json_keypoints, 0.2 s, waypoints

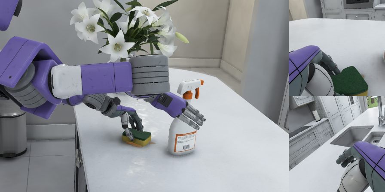R 480 -458 187, 75 -28 -60, -35 -94 -1, 88, tips 15 -5 124, 21 98 126, 4 98 125, -12 99 121. L 529 -229 28, 11 -48 -87, -99 -5 -9, 45, tips 16 -15 125, 21 -75 126, 4 -75 125, -13 -73 122. Camera -601 -916 660, 81 48 -34, 53 -85 8
{"right": {"points": [390.6, -424.1, 259.8, 499.3, -407.0, 187.6, 461.0, -508.1, 187.0], "thumb": [14.9, -5.1, 124.3], "index": [20.7, 97.9, 125.6], "middle": [4.4, 98.2, 124.9], "ring": [-12.3, 99.3, 121.2]}, "left": {"points": [516.0, -172.1, 132.4, 496.7, -231.1, 24.7, 561.2, -227.7, 30.8], "thumb": [16.4, -15.2, 124.8], "index": [21.0, -75.4, 125.5], "middle": [4.2, -74.7, 125.0], "ring": [-12.8, -72.6, 121.9]}}

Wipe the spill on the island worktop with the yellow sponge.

{"right": {"points": [391.0, -423.9, 260.0, 499.8, -406.7, 187.7, 461.3, -508.1, 187.1], "thumb": [15.0, -5.0, 124.3], "index": [20.7, 97.9, 125.5], "ring": [-12.3, 98.5, 122.0]}, "left": {"points": [480.9, -175.2, 129.3, 469.3, -234.2, 22.6, 518.2, -231.1, 26.9], "thumb": [14.9, -20.8, 124.4], "index": [20.9, -71.9, 124.8], "middle": [4.4, -72.8, 124.1], "ring": [-12.0, -71.1, 121.8]}}
